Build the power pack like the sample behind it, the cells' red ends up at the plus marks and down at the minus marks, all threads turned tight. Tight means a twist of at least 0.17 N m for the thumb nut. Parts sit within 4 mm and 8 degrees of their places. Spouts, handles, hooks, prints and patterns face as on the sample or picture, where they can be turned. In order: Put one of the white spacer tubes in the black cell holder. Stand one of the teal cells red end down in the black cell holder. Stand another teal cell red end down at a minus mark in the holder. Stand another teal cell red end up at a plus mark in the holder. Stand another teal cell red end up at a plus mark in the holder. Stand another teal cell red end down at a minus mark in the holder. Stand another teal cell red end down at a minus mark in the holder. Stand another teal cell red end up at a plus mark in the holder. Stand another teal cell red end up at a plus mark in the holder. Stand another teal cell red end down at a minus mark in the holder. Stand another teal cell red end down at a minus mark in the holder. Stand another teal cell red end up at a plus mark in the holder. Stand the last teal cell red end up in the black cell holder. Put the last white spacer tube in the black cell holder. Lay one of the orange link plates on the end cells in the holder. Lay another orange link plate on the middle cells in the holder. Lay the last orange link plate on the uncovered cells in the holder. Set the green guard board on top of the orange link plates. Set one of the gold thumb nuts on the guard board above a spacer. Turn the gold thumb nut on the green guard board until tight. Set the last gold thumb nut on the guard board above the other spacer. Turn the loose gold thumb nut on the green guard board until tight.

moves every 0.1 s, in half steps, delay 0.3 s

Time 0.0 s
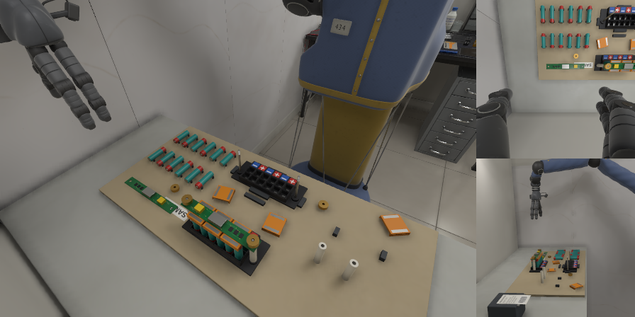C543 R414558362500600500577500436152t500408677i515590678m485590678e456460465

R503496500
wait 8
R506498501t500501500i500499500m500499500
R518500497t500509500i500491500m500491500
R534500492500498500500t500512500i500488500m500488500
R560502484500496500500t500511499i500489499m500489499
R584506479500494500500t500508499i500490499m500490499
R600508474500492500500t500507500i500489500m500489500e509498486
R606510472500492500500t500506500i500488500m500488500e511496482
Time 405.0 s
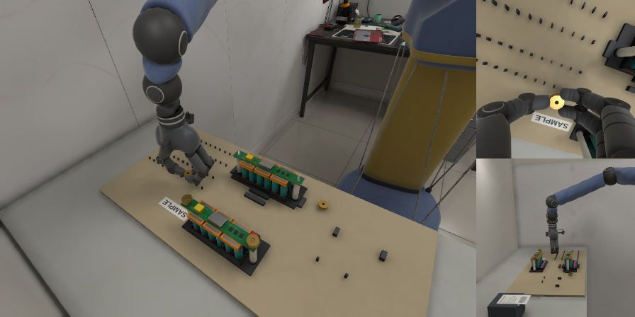C543 R459621369500600500595500468012t500480658i515515660m485515660e504494461

R526482508499464498500
R526482508499464498500
R527482507500462500500
R527482507500462500500
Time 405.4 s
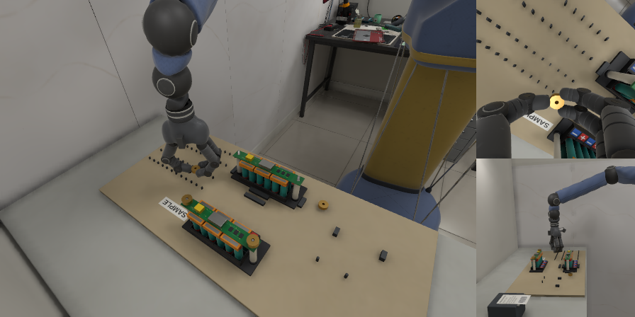C543 R465618370500600500600500497012t500480658i515515660m485515660e504491464

R527482507502462499500
R527482507502462499500e501486502
R526480506500464500500e501484502
R526482508500464500500e501488504
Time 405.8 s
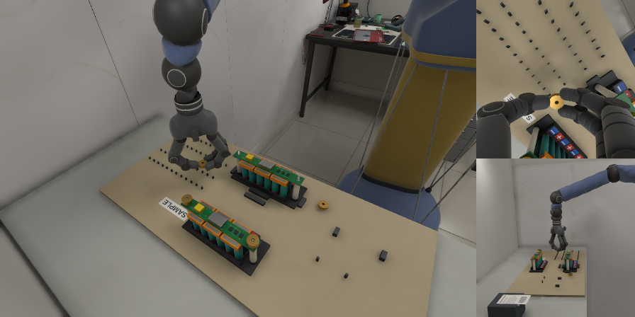C543 R470615372500600500597500525012t500480658i515515660m485515660e504489468

R527484510500462500500e501492504
R527482507500462500500
R526482506500464500500
R526484506500464500500
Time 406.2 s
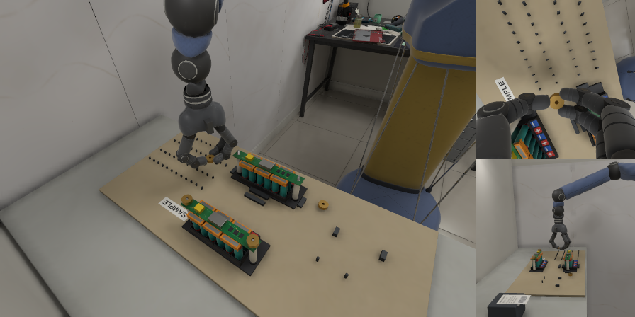C543 R475612373501600500586499551012t500480658i515515660m485515660e504485470

R527484507500462500500
R529484509502462499500e497514510
R526484508502462499500
R526488508500464500500
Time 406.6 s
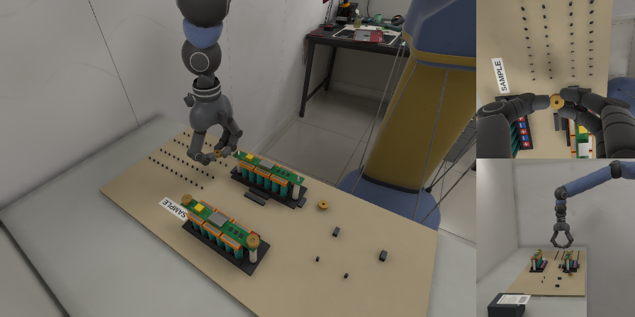C543 R481609374500600500568500573012t500480658i515515660m485515660e504482472

R526488506500464500500
R527490507500462500500
R527492507499462498500
R527496507499462498500
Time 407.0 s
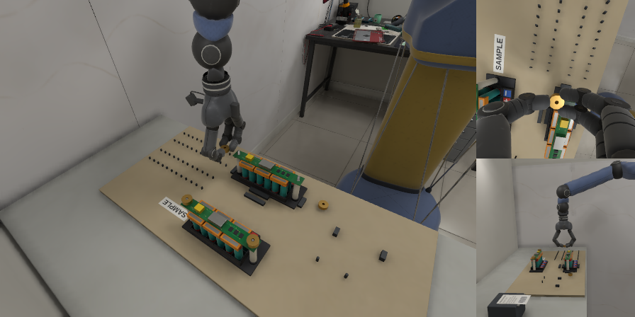C543 R487606376500600501541499591012t500480658i515515660m485515660e504483476

R527496507500462500500
R527496507500464500500e502492499
R527496507500464500500
R525498507500466500500
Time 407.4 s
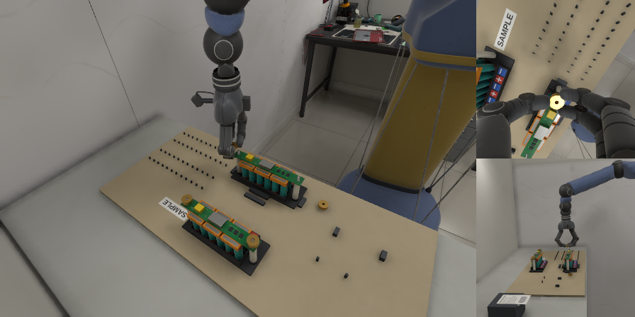C543 R491605377500600500517500599012t500480658i515515660m485515660e504482478

R520502507500470500500
R516504505500478500500
R510504503500488500500
R506502501t500503499i500495498m500497498
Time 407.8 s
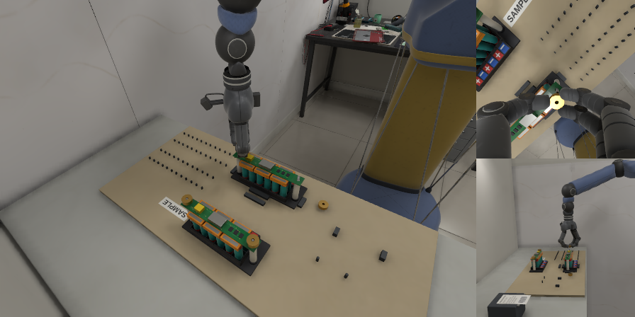C543 R497606378500600500490500599012t500480658i515515660m485515660e504481479

R504500499500498500500
hold
hold
hold
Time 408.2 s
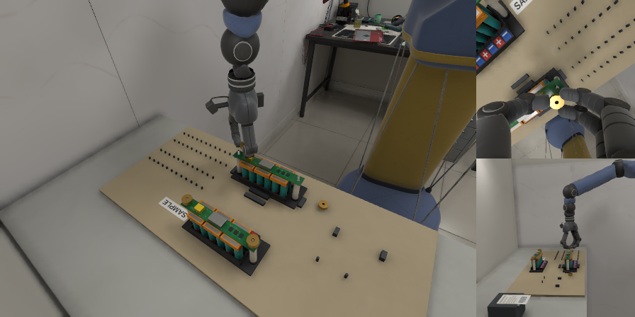C543 R499607379500600501479499598012t500480658i515515660m485515660e504481479

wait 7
R501496502
R496496501
R493496500
R490496500
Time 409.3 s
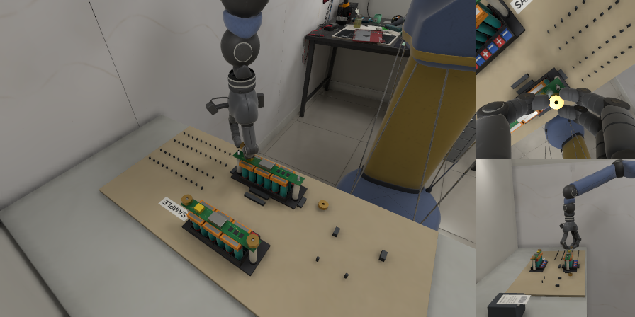C543 R499607379500600501478499598013t500480659i515515660m485515659e504481479

R490496500
R492496499
R493496500
R494496499
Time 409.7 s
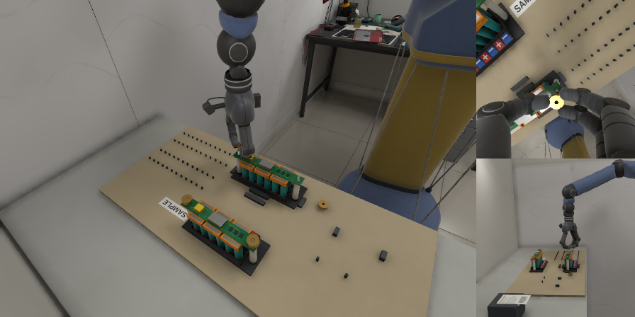C543 R496607379500600501478499598013t500480659i515515660m485515659e504481479

R498498501
R503500500
R503502500
R503504500
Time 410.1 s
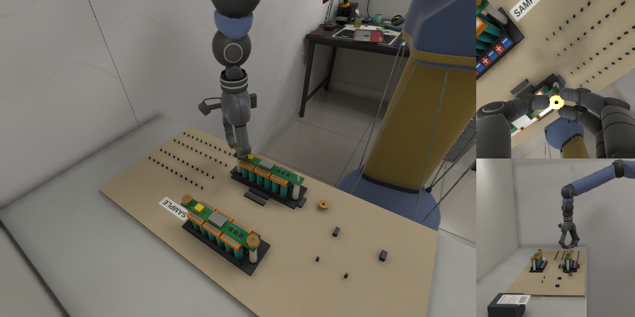C543 R494607379500600501478499598013t500480659i515515660m485515659e504481478

R503506500
R504506502e497518500
R504504502m500498499e495528504
R501504502
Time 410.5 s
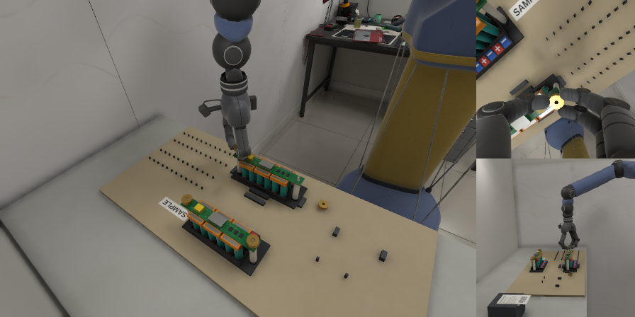C543 R494609378500600501478499598013t500480659i515515660m485515659e504482478

R503502500
R503500500
R503498500
R503500500
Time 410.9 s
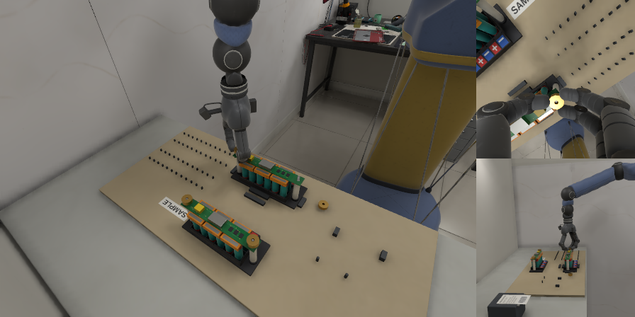C543 R494611379500600501478499598013t500480659i515515660m485515660e503485479

hold
R503496500t500504498i500495497
Rm500497499
hold
Rt500505498
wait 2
R503498500500512500500
R503498500500528500500t500504498i500496498m500498500
R501498502500550500500
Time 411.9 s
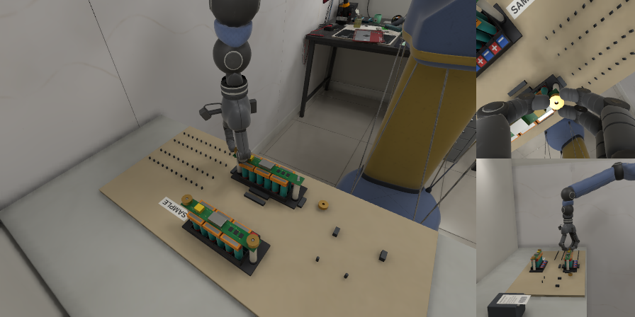C543 R494611379500600501478499598012t500480658i515515660m485515660e503485478

R501498502500568500500
R501498502500578500500m500497499e499512498
R501498502500580500500i500495498
R501496502500580500500t500505498m500496498
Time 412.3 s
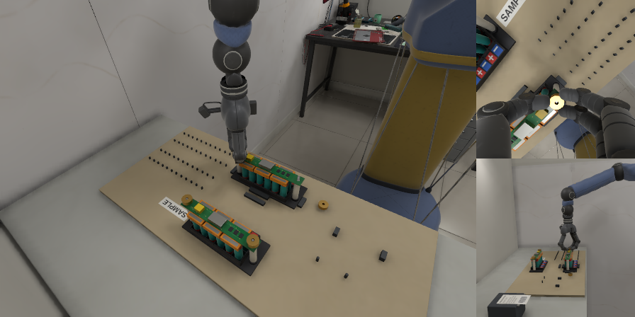C543 R494611379500600500506500600012t500480658i515515659m485515660e503488479

R501498502501574502500
R501498502501546502500
R501496502500516500500
hold
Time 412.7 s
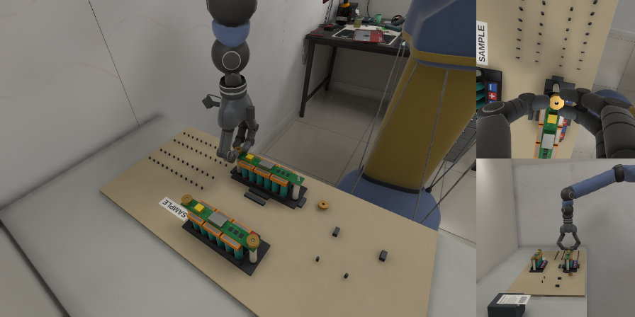C543 R494611379501600500556500583012t500480658i515515659m485515660e503489480

R501498502500500500500
Rt500504498i500496498m500497499
R503498500500498500500t500501500i500499500m500499500e501494494
R501498502500496500500t500499500i500501500m500501500e501494494
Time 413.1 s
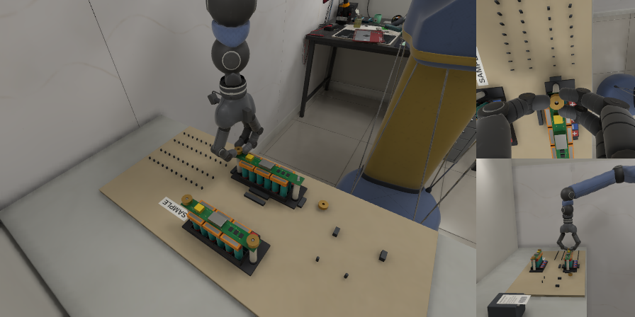C543 R494611379500600500572499570012t500480658i515514660m485515660e503490480

R501496502500494500500t500498500i500502500m500502500e499504496
R503496500500492500500t500497500i500503500m500503500e499506498
R502488499500484500500t500495500i500504500m500504500e500496497
R502478499500468500500t500497500i500507500m500506500
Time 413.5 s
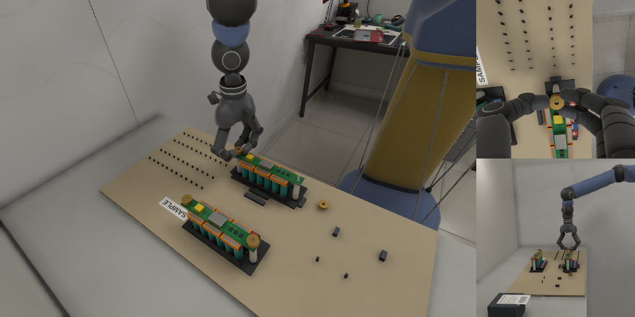C543 R494611379500600500571499571014t500479659i515516660m485516660e503489480

R503478498498440501500t500499500i500505500m500506500
R507490500498416501500
R506498501500406500500m500501500e502488489
R504498499500404500500m500499500
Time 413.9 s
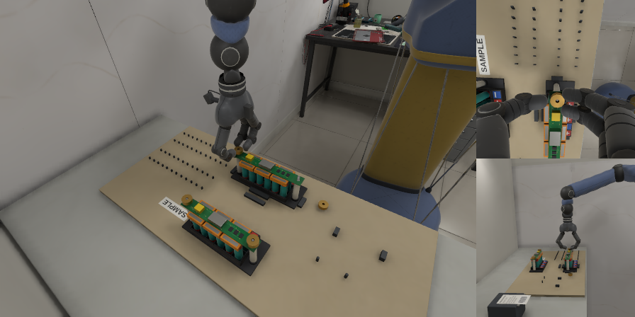C543 R493608378500600500556499583023t500475658i515521660m485521660e503488480

R504494499500402500500
R507496502500404500500e502488493
R506496501500404500500
R504496502500404500500
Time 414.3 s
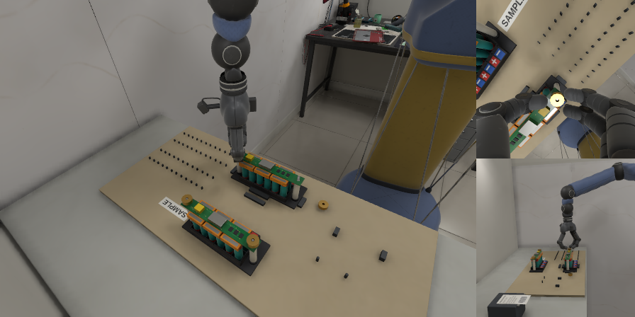C543 R494608378500600500488500599025t500476659i515523660m485523660e503486479

R504496505500402500500
R502496503498404501500e502488499
R504496502498410501500
R504496502500444500500
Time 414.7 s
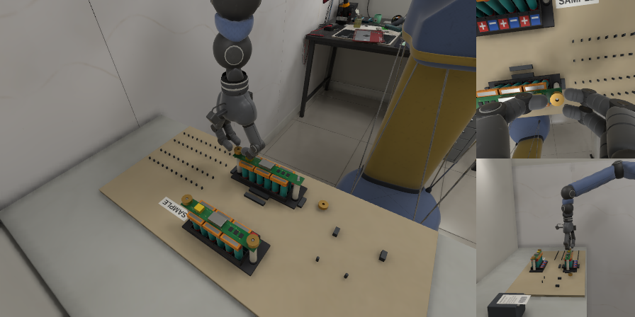C543 R495608379500600501425499566024t500476659i515523660m485523660e504483478

R504496502500480500500
hold
hold
R503500500500502500500t500505500i500495500m500495500
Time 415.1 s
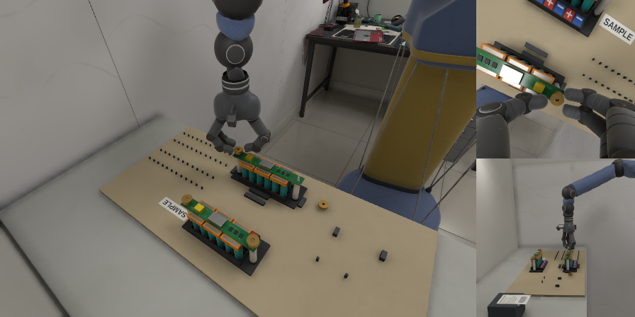C543 R495608379499600500402499519024t500476659i515523660m485523660e504480478

hold
R503498500500502500500i500495500m500495500
Rt500503500i500495500m500495500
Rt500503500i500495500m500495500
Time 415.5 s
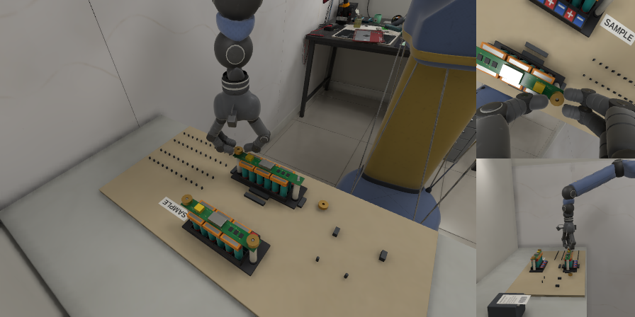C543 R495609379500600500402500520020t500478659i515521660m485521660e504480478

R504498502500506500500t500503500i500500501m500500499
R504498499500540500500t500499499i500499499m500499499
R504498499500576500500t500501498i500497498m500497498e498514497
R503498500500592500500t500503498i500495498m500493498
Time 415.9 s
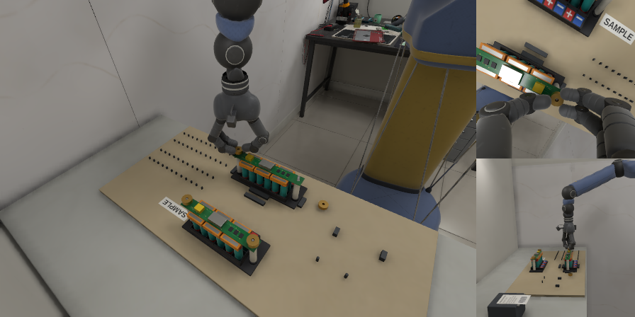C543 R495608379500600500402500521012t500482659i515516661m485517661e504481478

R503498500500594500500t500505498i500495498m500493497
R503498500500596500500e498516497
R503498500500598500500
R503498500500600500500
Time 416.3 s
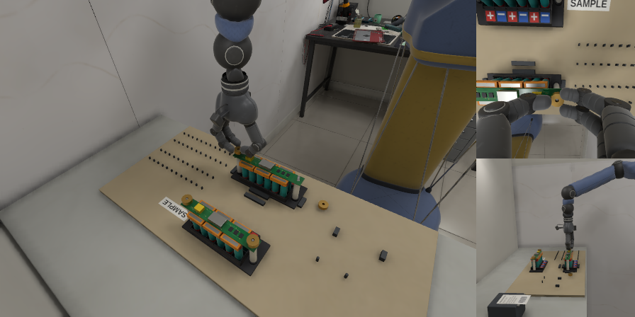C543 R495609378500600500428500569012t500482658i515516660m485517661e504483479

R503498500500600500500e499512498
R503498500500600500500
R503498500502598499500
R503500500502596499500
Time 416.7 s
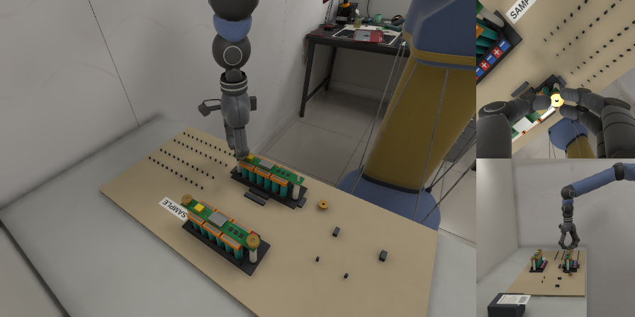C543 R494609378500600500493500600012t500482658i515516660m485517661e503486480

R501498502501594502500e499512498
R501498502501594502500
R501500502500596500500
R501500502500596500500e498512504
